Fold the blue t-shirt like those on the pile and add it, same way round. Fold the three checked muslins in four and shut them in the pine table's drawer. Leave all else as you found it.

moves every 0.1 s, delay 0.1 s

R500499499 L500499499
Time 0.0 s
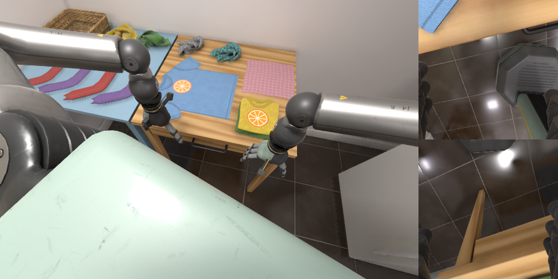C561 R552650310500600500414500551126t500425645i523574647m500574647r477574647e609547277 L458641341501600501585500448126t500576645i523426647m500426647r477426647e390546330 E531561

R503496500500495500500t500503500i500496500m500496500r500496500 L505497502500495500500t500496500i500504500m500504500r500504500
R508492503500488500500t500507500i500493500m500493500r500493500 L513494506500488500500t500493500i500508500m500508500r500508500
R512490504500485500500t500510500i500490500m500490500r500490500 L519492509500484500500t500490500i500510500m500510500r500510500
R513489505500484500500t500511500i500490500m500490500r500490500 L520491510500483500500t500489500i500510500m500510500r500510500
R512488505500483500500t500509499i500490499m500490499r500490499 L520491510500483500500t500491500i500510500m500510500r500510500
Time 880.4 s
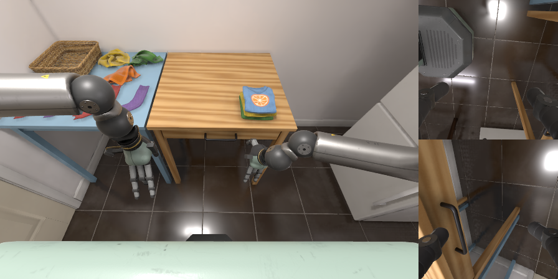C555 R544660346486585551500552414091t500445644i523600631m500553647r477602629e627577287 L453632320511599500501500600089t500554645i523397629m500447647r477402633e379539298 E500554

hold
Lr500496496
hold
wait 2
Lr500496496
hold
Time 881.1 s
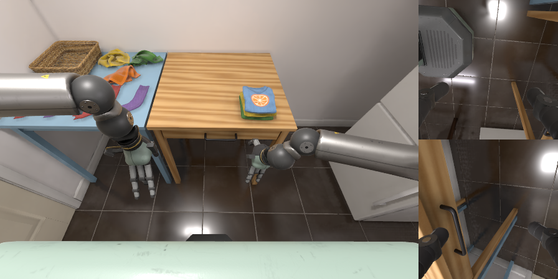C555 R546659345486586550500550413091t500445644i523600631m500553647r477602629e628577287 L453632320511599500501500600089t500554645i523397629m500447647r477403634e379539298 E500554

hold
hold
Lr500496497
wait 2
Lr500496496
hold
Lr500496497
Lr500497498
Lr500496497
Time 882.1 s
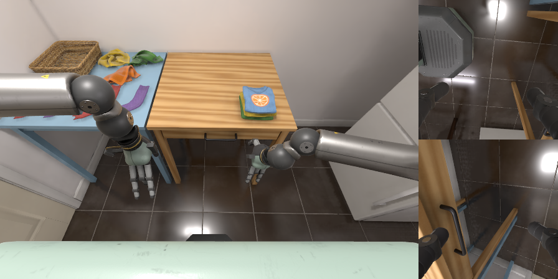C555 R546659345486586550500550413091t500445644i523600631m500553647r477602629e628577287 L453632320511599500501500600089t500554645i523397629m500447647r477399631e379539298 E500554

Lr500499499
hold
hold
hold
hold
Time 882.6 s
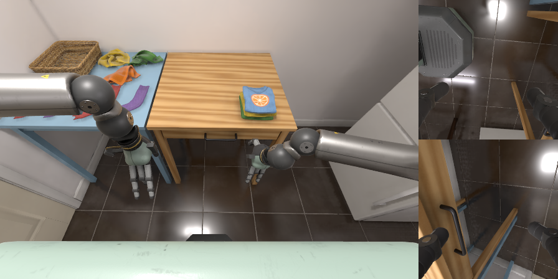C555 R546659345486586550500550413091t500445644i523600631m500553647r477602629e628577287 L453632320511599500501500600089t500554645i523397629m500447647r477398629e379539298 E500554

done
